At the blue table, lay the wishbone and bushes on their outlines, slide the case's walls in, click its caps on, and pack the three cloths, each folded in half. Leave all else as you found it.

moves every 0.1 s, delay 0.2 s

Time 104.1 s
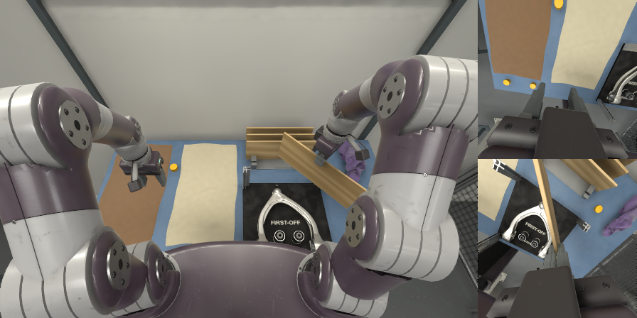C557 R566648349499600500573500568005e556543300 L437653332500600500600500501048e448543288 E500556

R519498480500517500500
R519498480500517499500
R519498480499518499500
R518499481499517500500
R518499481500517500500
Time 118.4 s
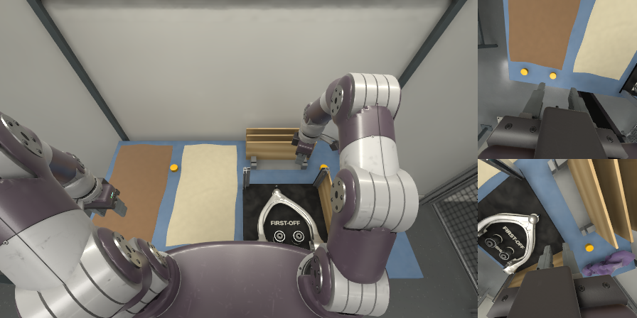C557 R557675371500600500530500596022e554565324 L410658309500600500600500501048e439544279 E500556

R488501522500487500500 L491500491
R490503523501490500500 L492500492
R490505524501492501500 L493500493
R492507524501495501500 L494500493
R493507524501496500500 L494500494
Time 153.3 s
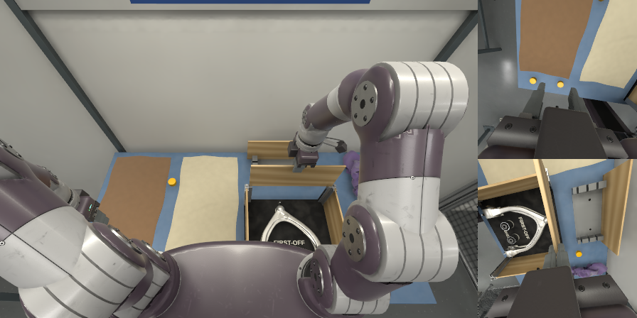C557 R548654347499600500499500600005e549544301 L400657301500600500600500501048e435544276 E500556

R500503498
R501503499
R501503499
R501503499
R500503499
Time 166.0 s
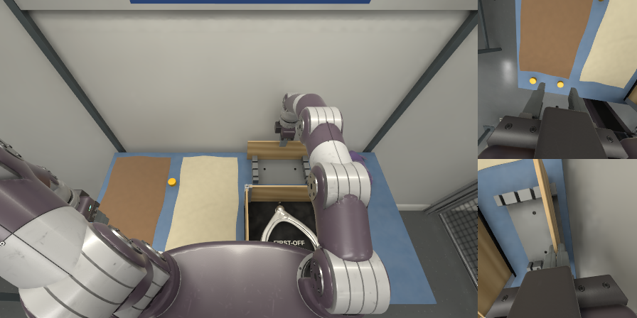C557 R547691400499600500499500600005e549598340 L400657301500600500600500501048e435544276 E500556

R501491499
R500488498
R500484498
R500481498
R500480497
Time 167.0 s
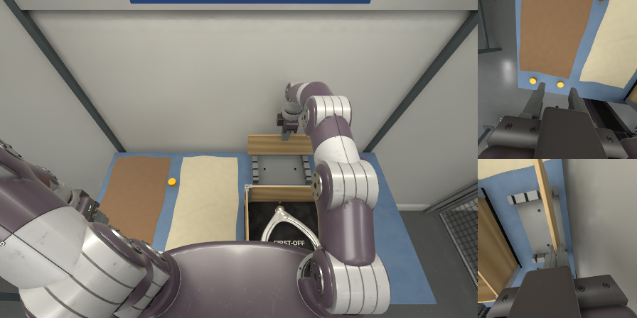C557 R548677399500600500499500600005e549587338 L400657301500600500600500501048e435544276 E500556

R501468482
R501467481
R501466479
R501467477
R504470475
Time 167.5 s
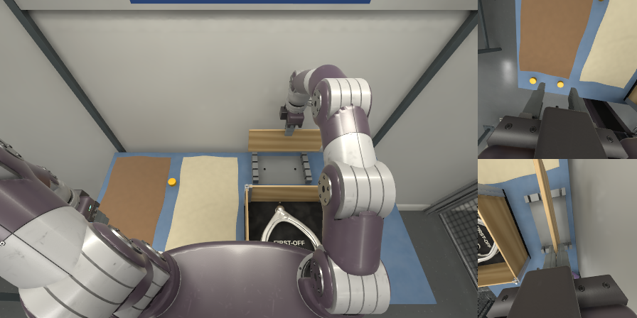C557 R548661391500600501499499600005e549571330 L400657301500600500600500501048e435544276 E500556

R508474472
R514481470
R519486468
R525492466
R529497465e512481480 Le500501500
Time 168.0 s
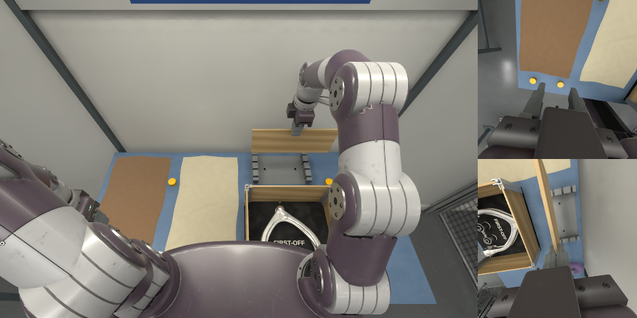C557 R551648378500600501499499600005e550555318 L400657301500600500600500501048e435544276 E500556

R531499464
R531499463
R530499463
R531499463
R530499464
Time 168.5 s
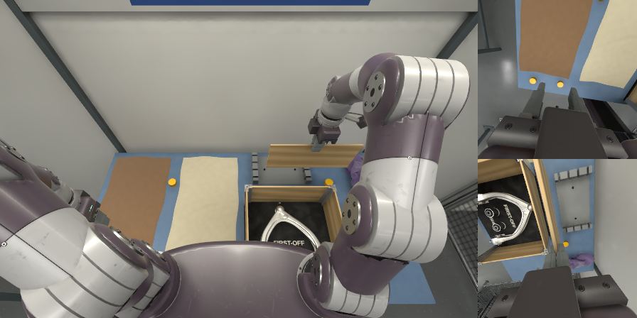C557 R565647360499600501499499600005e557547306 L400658301500600500600500501048e435545276 E500556

R530499465
R528499468
R524499473
R516499481
R510499488
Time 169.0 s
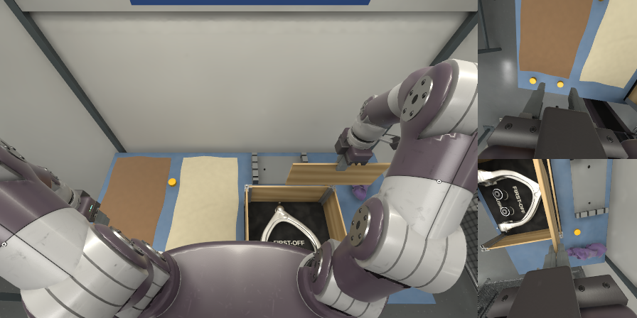C557 R581647343499600500499500600005e562542296 L400658301500600500600500501048e435545276 E500556

R505499494
hold
hold
hold
hold
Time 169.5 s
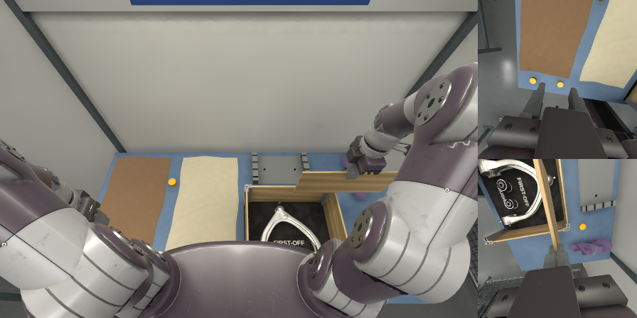C557 R586647337500600500498500600005e564541293 L400658301500600500600500501048e435545276 E500556

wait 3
B498501500
B491505500
B480510500
B470516500
B461521500
B454525500
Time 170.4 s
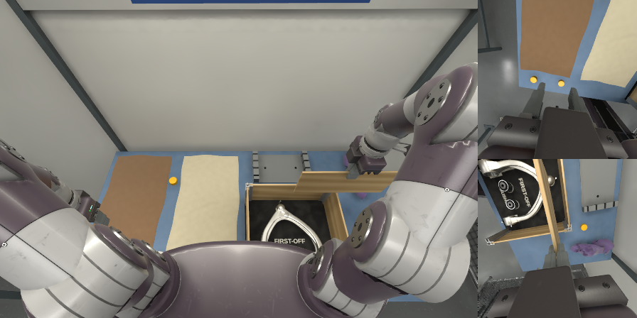C557 R585648336500600499498501600005e563541290 L400658300499600500600501501048e434545274 E500556

B448528500
R499499501 B444530500
B440531500
B440531500
B441531500
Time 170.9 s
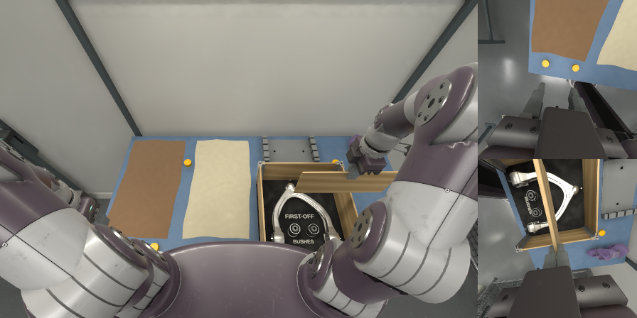C557 R586647337500600500499500600005e564541292 L400658301500600500600500501048e435545276 E500556

B445530500
B450527500
B457523500
B465519500
B474514500
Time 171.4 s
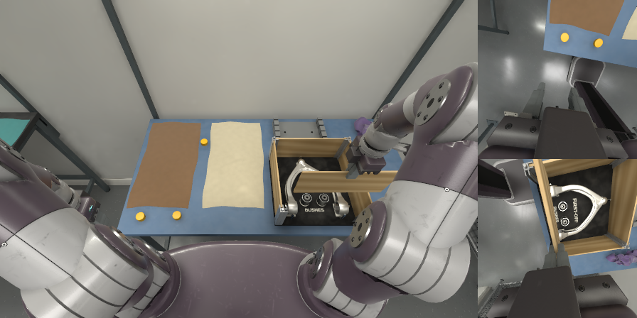C556 R586647338500600500499500600005e564541294 L400658302500600500600500501048e435545278 E500556

B484508500
hold
hold
hold
hold
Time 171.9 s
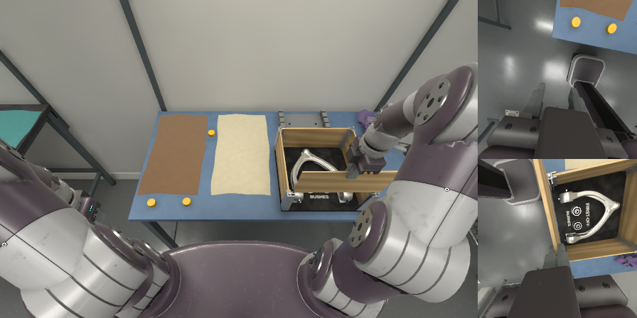C556 R586647338500600500499500600005e565542295 L401658302500600501600500501048e436545278 E500556

hold
hold
hold
hold
hold
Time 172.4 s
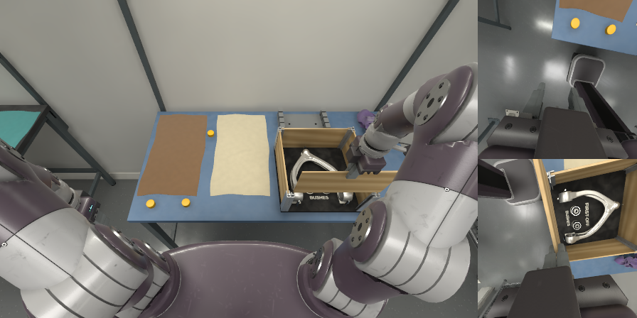C557 R586647337500600500499500600005e564541293 L400658302500600500600500501048e435545277 E500556

R500501500
R500502499
R500504499
R500507499
R500508500
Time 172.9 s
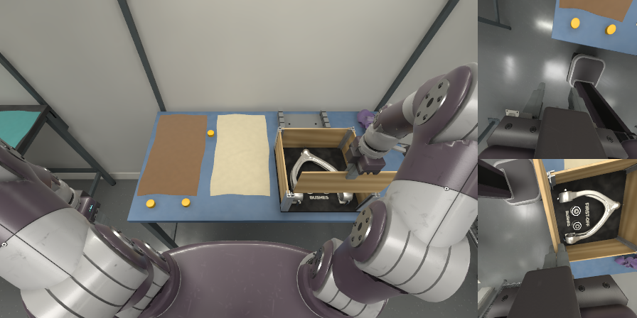C557 R586648337500600500498500600005e564542293 L400658301500600500600500501048e435545276 E500556

R500508499
R500506499
R500503499
R500501499
hold
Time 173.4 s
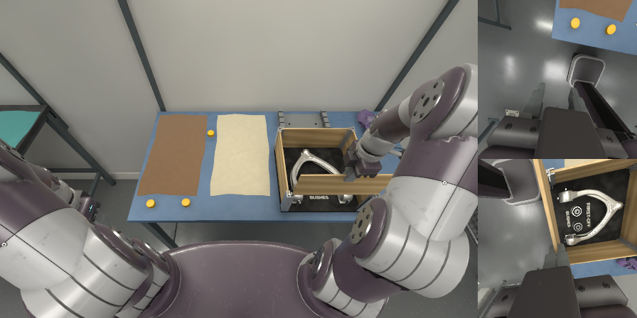C557 R586652337500600500498500600005e565543296 L400658301500600500600500501048e435545276 E500556

hold
hold
R500500500
R500502500501501500500
R500503499
R500502499
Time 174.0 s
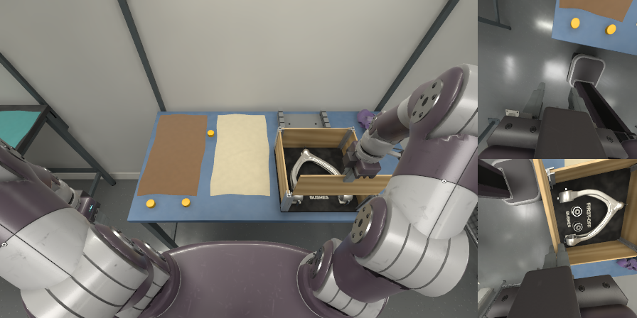C557 R586653337500600500499500600005e566544296 L400658301500600500600500501048e435545276 E500556

R500501499
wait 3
R500499499
R500500499
R500501499
R500503499
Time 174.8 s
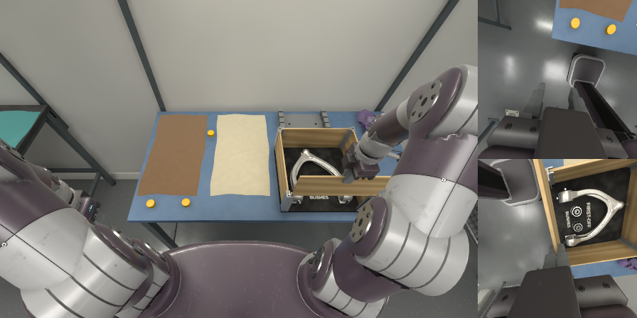C557 R586654337500600501499499600005e566544297 L400658301500600500600500501048e435545276 E500556

R500503499
R500503499
R500504499
R500504499
R500503499
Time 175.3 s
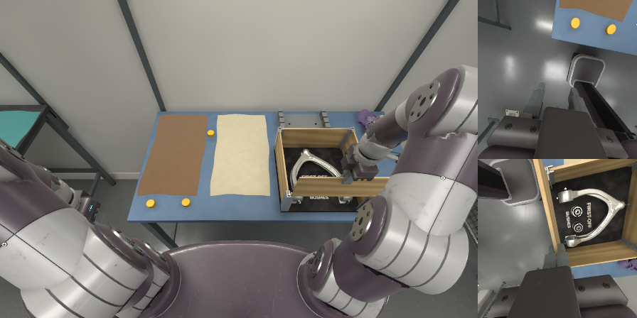C557 R586656337500600501499499600005e566545298 L400658301500600500600500501048e435545276 E500556

R500503499
R500503499
R500502499
R500501499
hold
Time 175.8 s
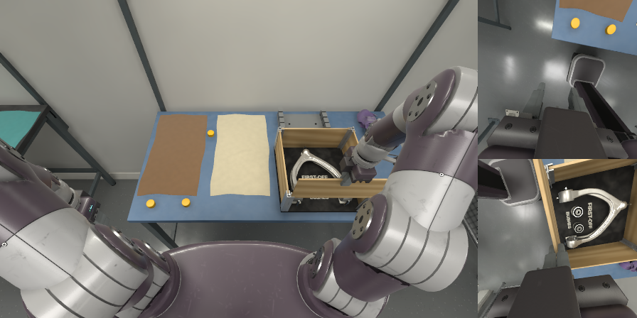C557 R586659337500600501499499600005e567546299 L400658301500600500600500501048e435545276 E500556

hold
hold
R500500499
R500502499
R500503499
R500504499
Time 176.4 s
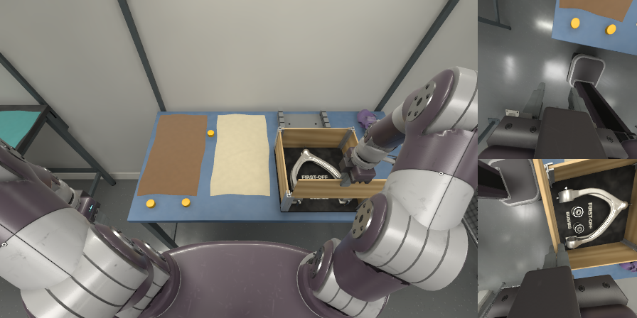C557 R586660337500600501499499600005e567547299 L400658301500600500600500501048e435545276 E500556

R500504499
R500505499
R500504499
R500504499
R500504500
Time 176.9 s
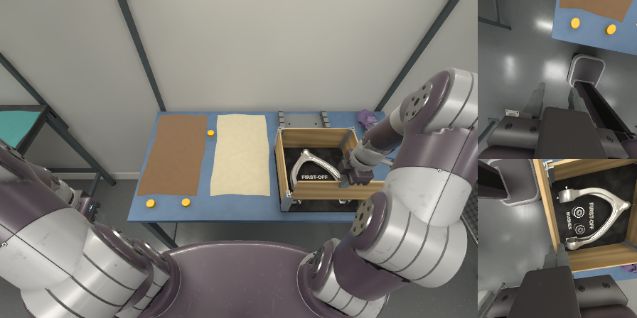C557 R586662337500600501499499600005e568548301 L400658301500600500600500501048e435545276 E500556

R500505500
R500505499
R500504499
R500504499
R500504499
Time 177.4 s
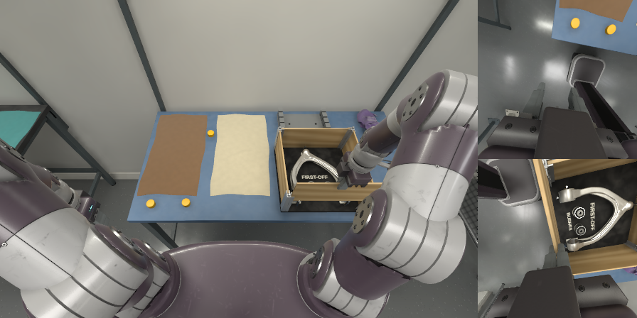C557 R586666337500600501499499600005e569550303 L400658301500600500600500501048e435545276 E500556

R500504499
R500504499
R500505499
R500505499
R500504499
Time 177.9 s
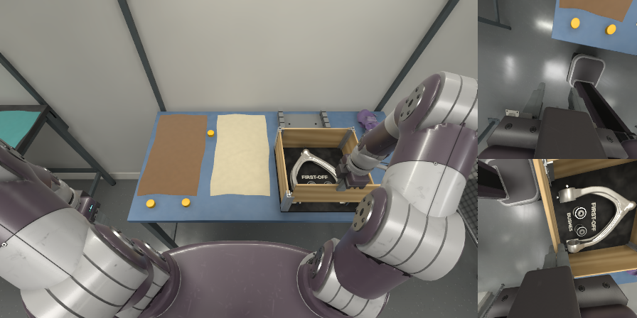C557 R586668337500600501499499600005e570552304 L400658301500600500600500501048e435545276 E500556

R500504499
R500504499
R499504499
R499504499
R500505499
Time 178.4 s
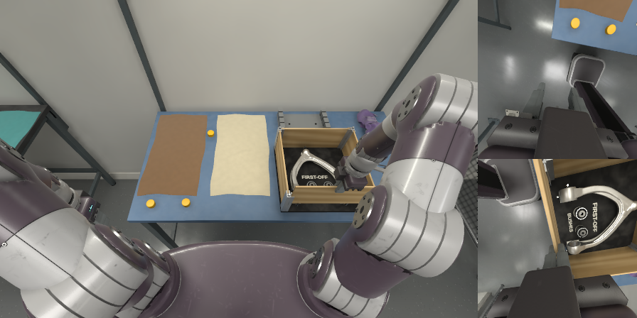C557 R586671337500600501499499600005e571554306 L400658301500600500600500501048e435545276 E500556

R500505499
R500504499
R500504499
R500504499
R500504499
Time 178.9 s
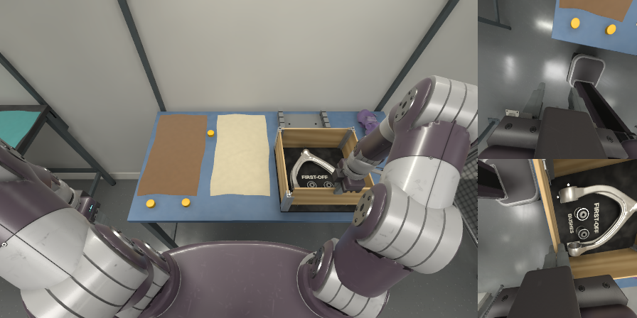C557 R586674337500600501499499600005e571556308 L400658301500600500600500501048e435545276 E500556

R500504499
R500504499
R500504499
R500505499
R500505499
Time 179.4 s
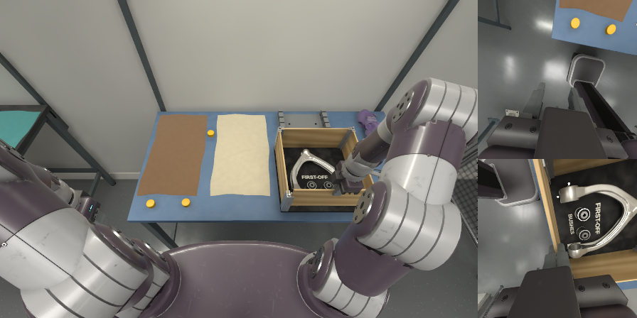C557 R586677337500600501499499600005e572558309 L400658301500600500600500501048e435545276 E500556

R500504499
R500504499
R500504499
R500504499
R500504499
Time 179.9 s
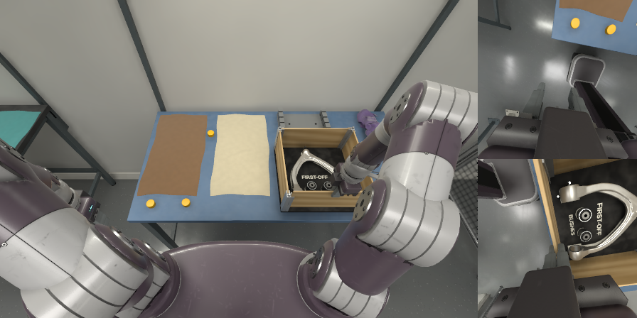C557 R586680337500600501499499600005e573560311 L400658301500600500600500501048e435545276 E500556

R500505499
R500505499
R500504499
R500504499
R499504499
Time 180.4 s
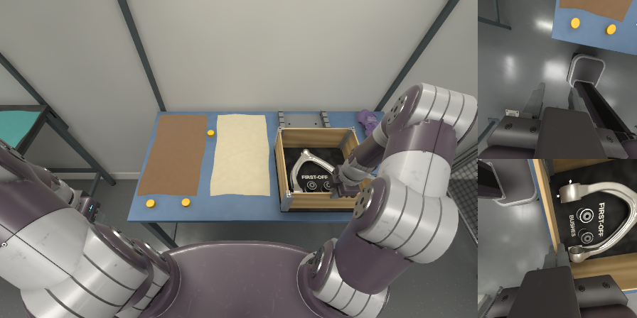C557 R586683337500600501499499600005e574562312 L400658301500600500600500501048e435545276 E500556

R499504499
R500504499
R500505499
R500505499
R500504499
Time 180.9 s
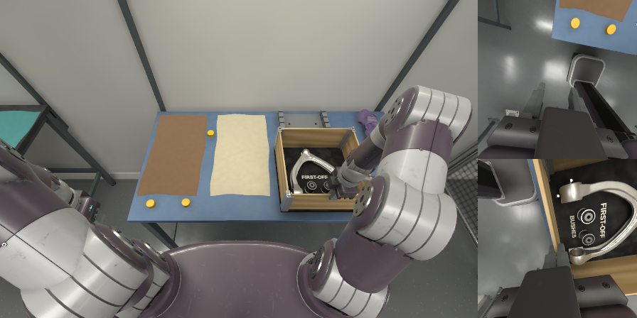C557 R586686337500600501499499600005e574564314 L400658301500600500600500501048e435545276 E500556

R500504499
R500504499
R500503499
R500502500
hold
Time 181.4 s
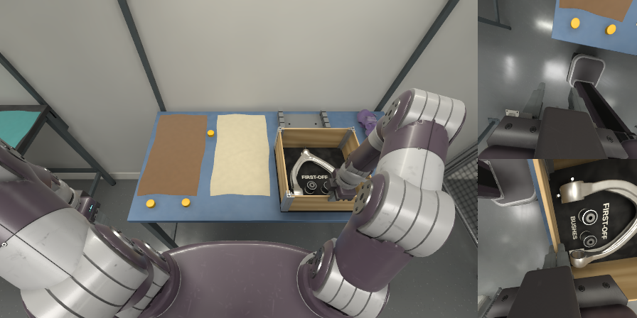C557 R586689337500600501499499600005e575567315 L400658301500600500600500501048e435545276 E500556

R500501499
hold
hold
R500499500
hold
hold
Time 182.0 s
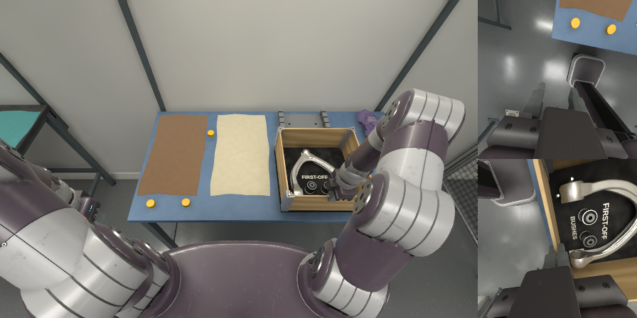C557 R586689338500600501499499600005e575567315 L400658301500600500600500501048e435545276 E500556

hold
R500500499500500500517
hold
hold
hold
hold
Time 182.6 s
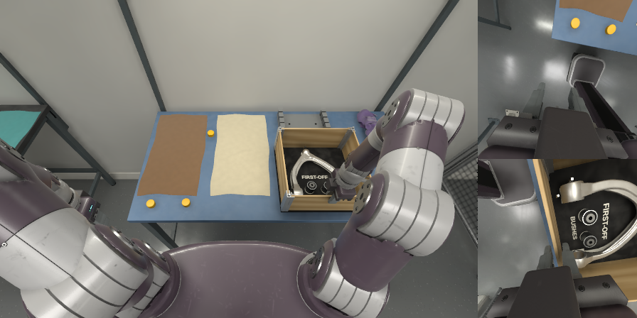C557 R586690338500600500499500600022e575567315 L400658301500600500600500501048e435545276 E500556

hold
R500496499
R500493499500500500504
R500486499e499497497 Le497497502
R499479499500500500503 L500500499500500500503
R496474499500501499500 L500501500
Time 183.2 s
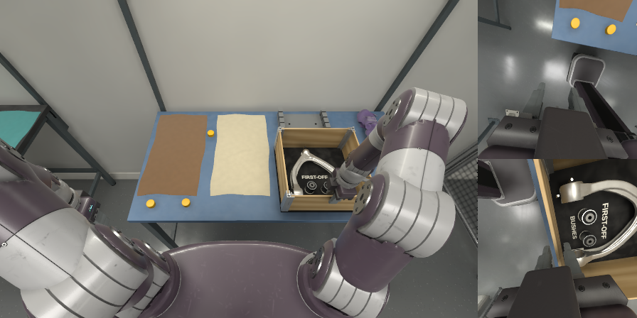C557 R586688337500600500499500600026e575566315 L400658301500600500600500501048e435545276 E500556

R492474499500503499503 L500502503
R486479501500507500500 L499504506
R479485501500510501503 L499507509
R472491502500513500500 L499509512
R468495502500516500503 L499510514
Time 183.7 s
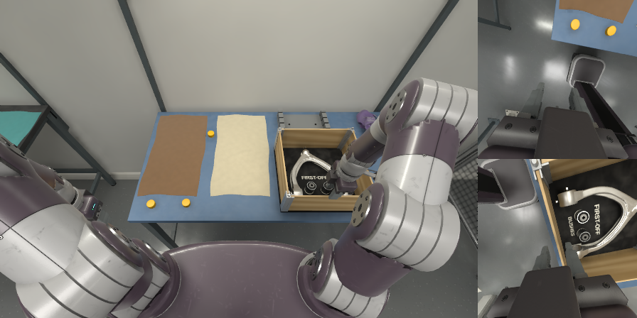C557 R581677338501600501506499600035e570558310 L400660304500600500600500501051e433546279 E500556

R465497502499517501500 L499511515
R465497502500517501503 L499511515500500500503
R465498502500517500500 L498511516
R465499501500517500503 L499511515501500500500
R465498501500517501500 L499510515
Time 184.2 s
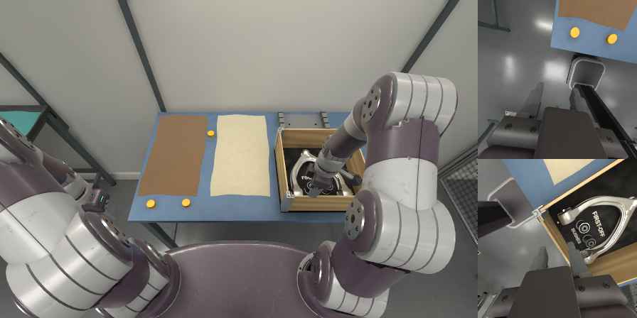C557 R564674339501600501535499594041e559555309 L400666311500600499600500501054e429550285 E500556

R465498502500517501503 L499510515
R465498502500517501500 L499511515
R464498502500517501503 L500511515
R464499502500517501500e489500499 L500510514e493508515
R464501502500516501500e479504500 L501510513
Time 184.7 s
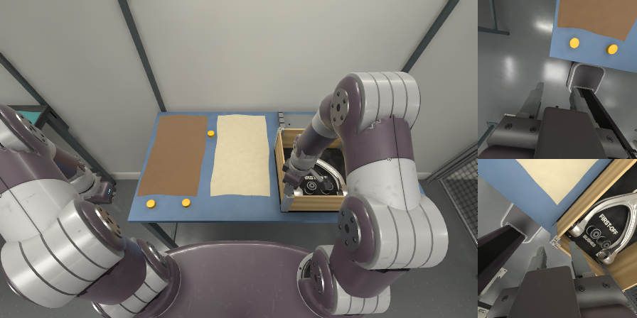C557 R545674340501600500562499578050e547554310 L399673320500600500600500501054e425556292 E500556

R461503501500514500500e476506502 L503510512
R459506501500513500500e475508503 L504510511501500500503
R459508502501512501500e475510504 L505509509
R457510501501511501503e473511504 L506510508500500500500
R456510501500510501500e473512505 L506509508
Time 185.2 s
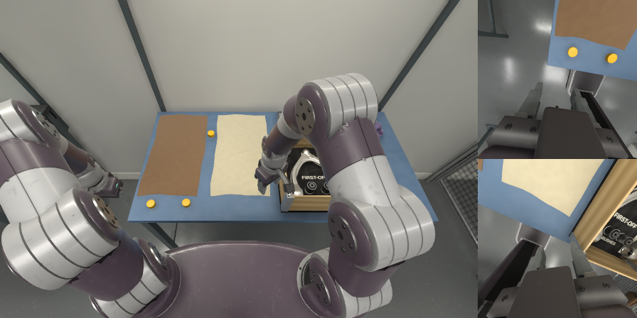C557 R524675341502600500581499559050e535556310 L400678327500600500600500501057e423560299 E500556

R456511501500510501503 L506509508
R457510501500511501500 L506509508
R456510501500511501500 L507509508
R456511501500510501500 L507509508
R456511501501510502500 L507509508
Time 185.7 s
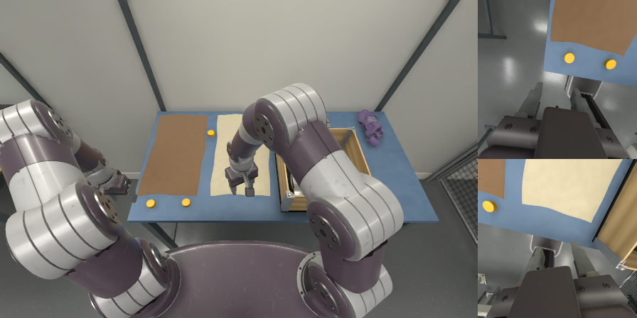C557 R501680342502600500591498542055e521562311 L403683331500600499600500501057e423564304 E500556

R456511501501511501500 L507509508
R457510501500511501503 L507509508501500500503
R457511501500510501500 L506509508
R457510502501510501500 L506509507
R456511502501510501500 L507509508
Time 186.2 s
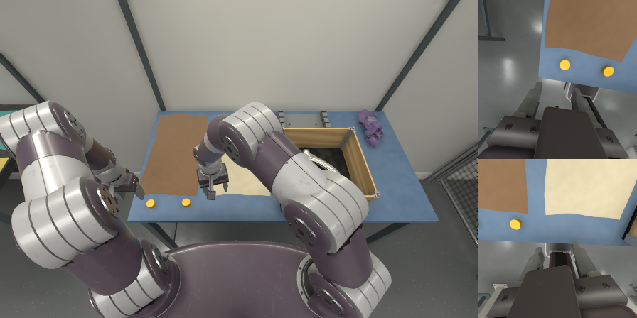C557 R478685342501600500597499524058e507572311 L406689336500600500600500501060e424569308 E500556

R457511501500510501500 L507510508
R461512501500509501500 L506510507
R467514501500508501503 L505511506
R475516501501506501500 L505513504
R483518500501504502500 L504515502
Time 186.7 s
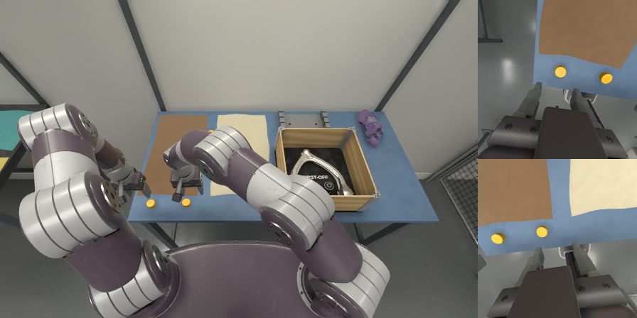C557 R456692343502600500600498506059e495585310 L409695341500600500600500501060e425574313 E500556

R490520500 L504516500
R495521500500500501500 L503517500
R498522500 L503518499
R498522499 L502518499
R498519499 L502516499
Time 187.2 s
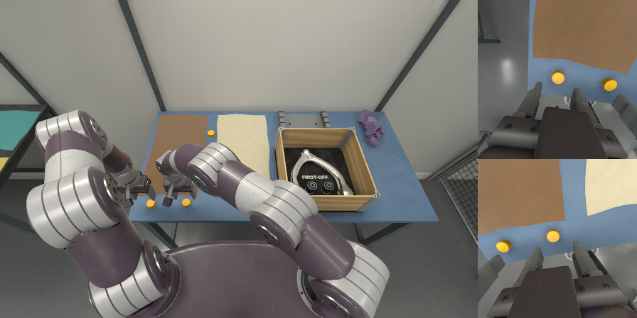C557 R448702343501600500600499501061e490598310 L410704342500600500600500501060e424581317 E500556

R499515499 L502513499
R500511499 L502509499
R500507499 L501504500
L501501499
hold
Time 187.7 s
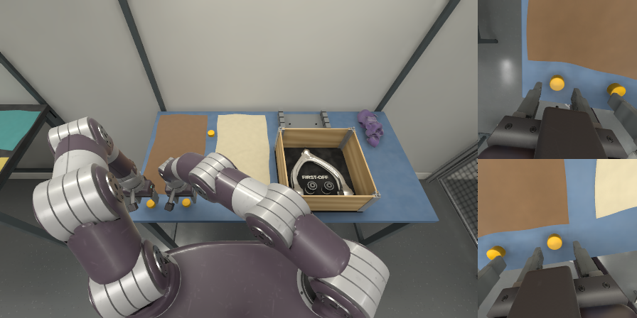C557 R447711343501600500600499502061e489607311 L411711342500600500600500501060e424588319 E500556

hold
L501499499
hold
R502499499
hold
L502499499
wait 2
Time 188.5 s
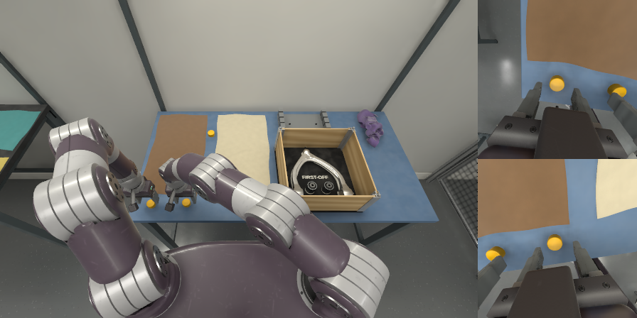C557 R447711343500600500600500502061e489608311 L411712342500600500600500501060e423589319 E500556

R501500500 L500501500
R500503500500500500497 L500503500
R499506501 L500506500
R498508501 L500509500500500500497
R499510501 L501511500
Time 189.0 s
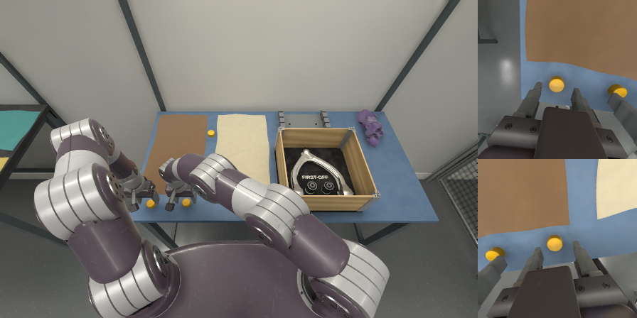C557 R447712343500600500600500502058e489609311 L411713342500600500600500501060e423590319 E500556

R499510500500501501500 L501511500
R500510500 L501511499500500501500
R501510500 L501510499
R501508499 L501507499
R501505499 L500505499
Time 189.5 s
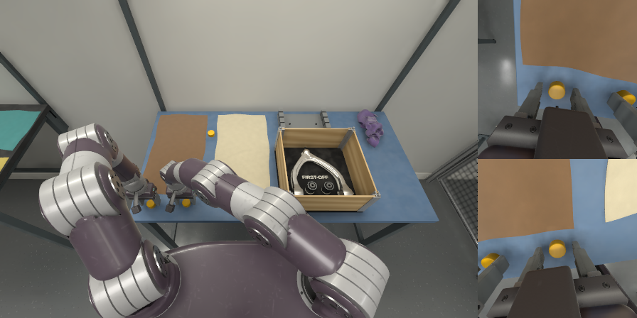C557 R446717344500600500600500501058e489616311 L411719342500600500600500501057e423596321 E500556

L500502499
R501500499
hold
hold
R501499499500500500460 L501499499500500500460
R501499499500500500460 L501499499500500500460
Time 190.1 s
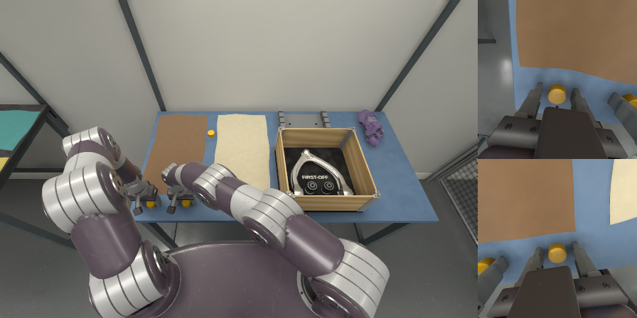C557 R446720344500600500600500501058e489619311 L411722342500600500600500501057e423598321 E500556

R501499499500500500463 L501499499500500500460
L501499499500500500490
L501499499500500500490
L501499499500500500490
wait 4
R501495499 L501495500
R501490499 L501490500
R503482499 L502483499
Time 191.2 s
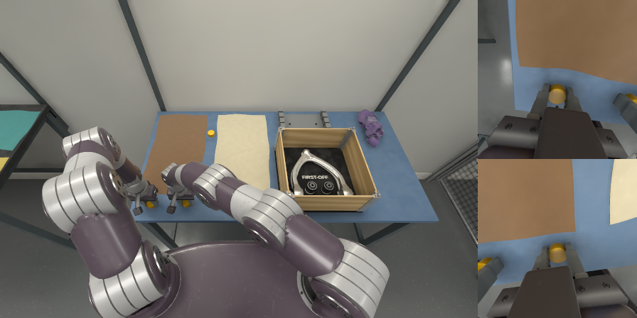C557 R446720344500600500600500501033e489619311 L411722342500600500600500501033e423598321 E500556

R507476498 L505477498
R513472498 L510472499
R520470498 L514471499
R529469497500499499500 L519472499
R535470497 L523473499
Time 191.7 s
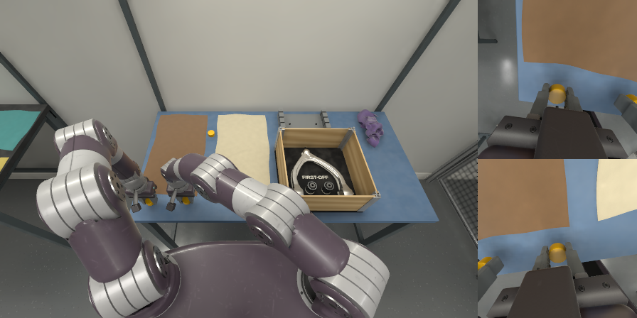C557 R449711344499600500600501501033e490607311 L413713342500600500600500501033e425590320 E500556

R538471497500500499500 L525475498
R539471497 L526475498
R539471497 L526475498
R539471497 L526475499
R539472497 L525476499
